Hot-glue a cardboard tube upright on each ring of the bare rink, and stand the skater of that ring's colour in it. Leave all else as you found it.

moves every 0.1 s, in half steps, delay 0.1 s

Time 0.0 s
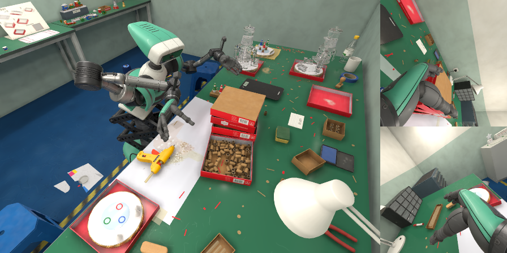C544 R487627382556535425422494438096t515488623i521606624m504606625r487607622l472604602e401594423 L558634518485483403408467520096t515512623i521394624m504394625r487393622l472396602e499688620

hold
Lm500502500
Li498500500m500519499r500511501l500502501
Li496500500m500544485r500542494l502524507
Li495500500m502556462r502564467l506554496
Lm502543456r503553448l507562468
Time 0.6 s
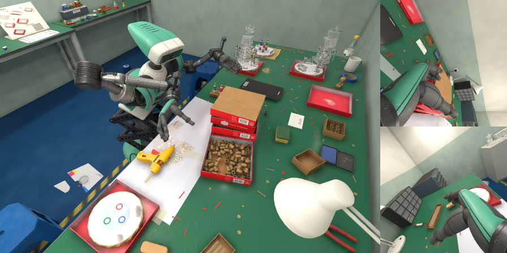C544 R487627382556535425422494438096t515488623i521606624m504606625r487607622l472604602e401594423 L558634518485483403408467520081t515512623i518394624m504437611r488435615l474421609e499688620

Li498500500m502519467r502525453l504539454
Ll501512464
Lm500501494r500500492l500500483
Lm500500496r500500497
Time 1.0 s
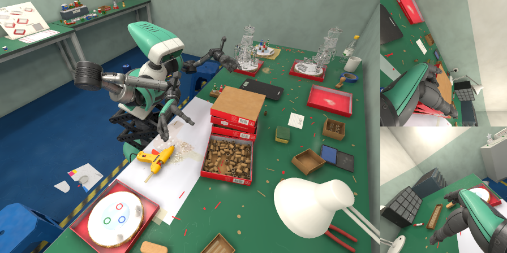C544 R487627382556535425422494438096t515488623i521606624m504606625r487607622l472604602e401594423 L558634518485483403408467520072t515512623i516395624m506456578r490460568l478461563e499688620

Ll501501497
Ri501500500r500489501l500498501 Ll501500498
Ri502500500m501500500r500458494l502476507
Rm502500500r502436467l506446496
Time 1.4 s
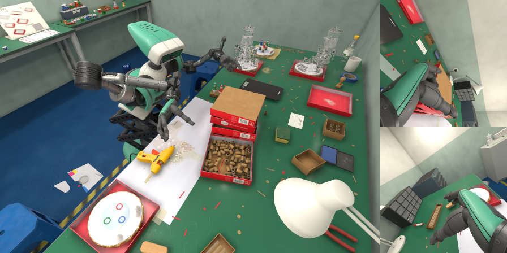C544 R487627382556535425422494438096t515488623i522605624m504606625r487592623l472599605e401594423 L558634518485483403408467520072t515512623i516395624m506456575r490460566l479461560e499688620

Rm502500500r503448447l507438468
Ri501500500r502475453l504461454
Rr501496475l501488464
Rl500500483
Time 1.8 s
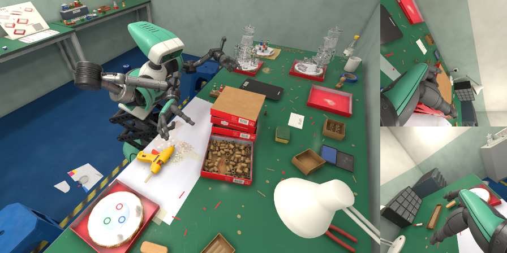C544 R487627382556535425422494438096t515488623i524605624m506606625r490540569l478539566e401594423 L558634518485483403408467520072t515512623i516395624m506456575r490460566l479461560e499688620

Rr500500498
R498490500r500501498l501500496 L498490500
R494472503500500498500e494478501 L494472503500500498500e497484492
R494454503r500500499e494454499 L494454503e492468487
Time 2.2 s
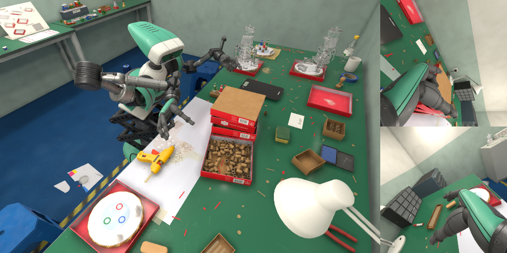C544 R487625382556535425422494438096t515488623i524605624m506606625r490540566l479539560e400593423 L557632518485483403408467520072t515512623i516395624m506456575r490460566l479461560e499687620

R494448503e500436498 L494446503e488456485
R498464500e510438497 L500462500e486460487
R506480497500500502500e512452497 L506480497500500502500e487472489
R510496497 L508500497e493492491
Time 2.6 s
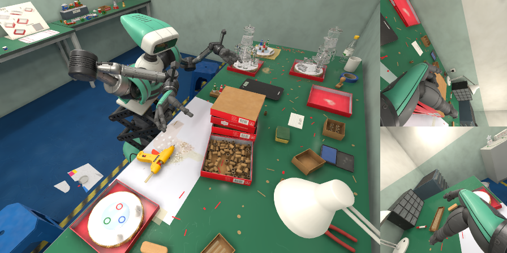C544 R487616382556534425421494438096t515488623i524605624m506606625r490540566l479539559e401581423 L557622518485483403407468520072t515512623i516395624m506456575r490460566l479461560e496679617

R506504497 L506508497e499504494
L502502500500500502500
L498494500
hold
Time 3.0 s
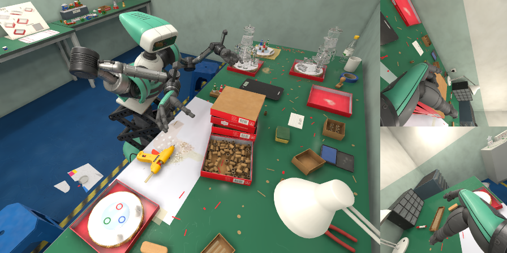C544 R488617382556535425422494438096t515488623i524605624m506606625r490540566l479539559e402580423 L558624518485483403408467520072t515512623i516395624m506456575r490460566l479461560e496680616

hold
B499496499
R500500500 B497489497
B495481494
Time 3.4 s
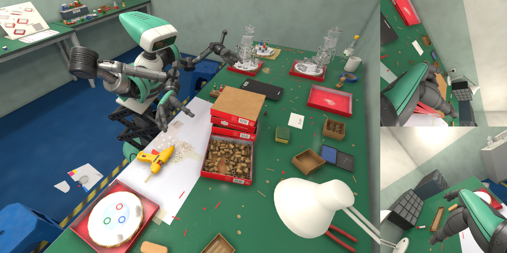C544 R487616381556535425421494439096t515488623i524605624m506606625r490540566l479539559e401580421 L557624517485482403408467521072t515512623i516395624m506456575r490460566l479461560e495680614

L495496494 B492474492
B490467490
B489461489
B488456487
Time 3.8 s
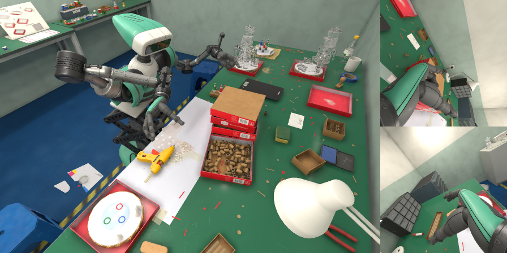C544 R474616368554535423420494441096t515488623i524605624m506606625r490540566l479539559e390580411 L548624502482482403409467523072t515512623i516395624m506456575r490460566l479461560e490680602

B486452486
B485448485
B484445484
B483443483
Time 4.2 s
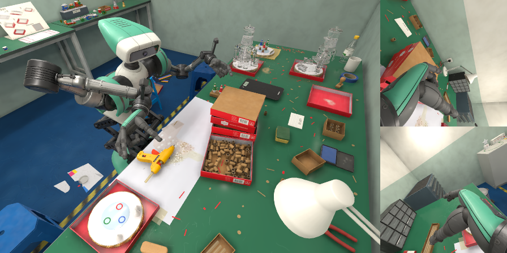C544 R454616348551535421417494444096t515488623i524605624m506606625r490540566l479539559e371580395 L534624479478483404410467527072t515512623i516395624m506456575r490460566l479461560e480680581

B483442482
B483442483
B484443483
B484445484
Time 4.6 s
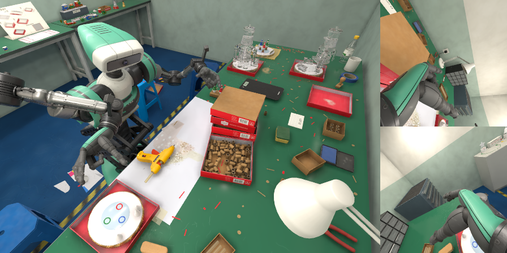C544 R429617326547535419415494448096t515488623i524605624m506606625r490540566l479539559e350580377 L516624453473483405411467531072t515512623i516395624m506456575r490460566l479461560e467680558

R500498502 B485448484
B486452486
B488457487
B489463489
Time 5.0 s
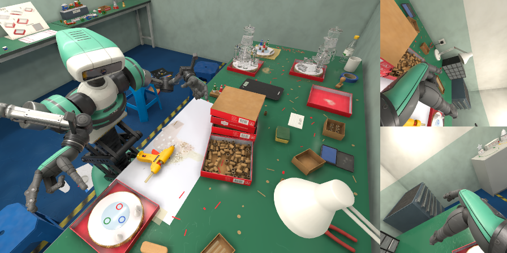C544 R408617309543535417412494452096t515488623i524605624m506606625r490540566l479539559e331580363 L500624432469483406412467535072t515512623i516395624m506456575r490460566l479461560e456680539

B491469491
B493475493
B496483495
B497490497
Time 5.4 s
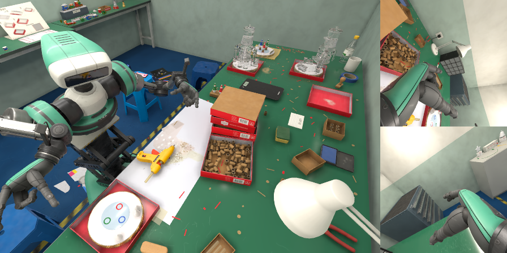C544 R396617300542535416411494454096t515488623i524605624m506606625r490540566l479539559e320580356 L491623421467483407413467537072t515512623i516395624m506456575r490460566l479461560e449680529

hold
hold
hold
hold
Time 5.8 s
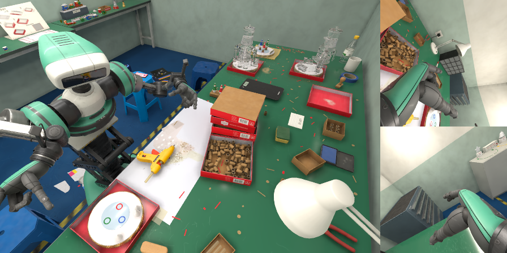C544 R396616300541535416411494454096t515488623i524605624m506606625r490540566l479539559e320580356 L490624420467483407413467537072t515512623i516395624m506456575r490460566l479461560e448680528

hold
hold
hold
hold
L506504497507502495500t500495501i499504501
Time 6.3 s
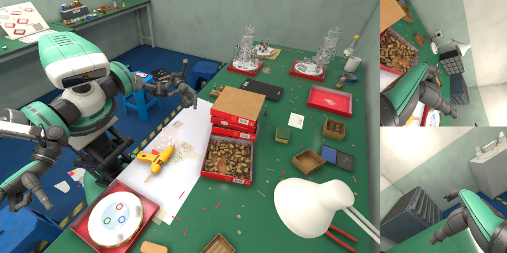C544 R396616299541535416411494454096t515488623i524605624m506606625r490540566l479539559e320580356 L490624420467483407413467537072t515512623i516395624m506456575r490460566l479461560e448680528

L511508495515504488500t500490501i499510501
L517514492520506484500t500489501i500511501
L519518490526508479500t500487500i500513500
L523518489528508477500t500488500i500513500
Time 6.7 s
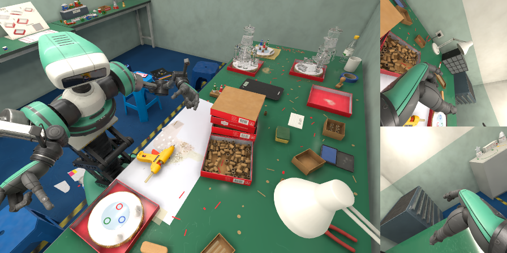C544 R396616299541535416411494454096t515488623i524605624m506606625r490540566l479539559e320580356 L493626419463496407412470537056t515502624i515405625m506456575r490460566l479461560e453675528

L523518489529508476500t500487500i500513500
L523518489530508478500t500486500i500513500
L521518488530508478500t500487500i500512500
L521518488529508476500t500490500i500512500
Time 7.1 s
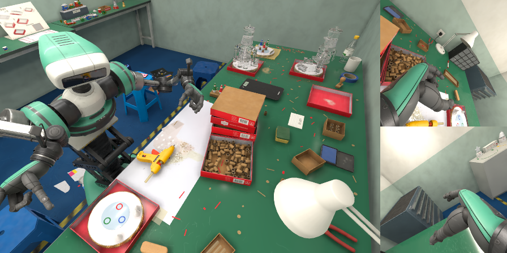C544 R396616299541535416411494454096t515488623i524605624m506606625r490540566l479539559e320580356 L497631417458521412410477537032t515486624i515422625m506456575r490460566l479461560e459668525

L521520488529508476500t500491500i500511500
L521518488529508476500t500492500i500505500
L520518486529508476500t500498500i500504500
L520518486528508477500t500497500
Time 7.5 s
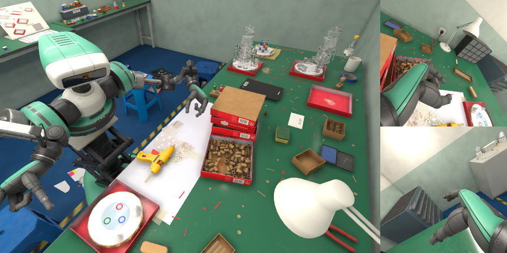C544 R396617299541535416411494454096t515488623i524605624m506606625r490540566l479539559e320580356 L502637414459546421409485539016t515475624i515432625m506456575r490460566l479461560e465662520

L520520486528508479500t500496499i500506499m500500499r500500499
L520520486530508478500t501481495i502519494m500500497r500499498l500499498
L518520486529508476500t500498500i500502500m500500499r500499500l500499500
L518520486529508476500t500503501i500495501m500500501r500500501
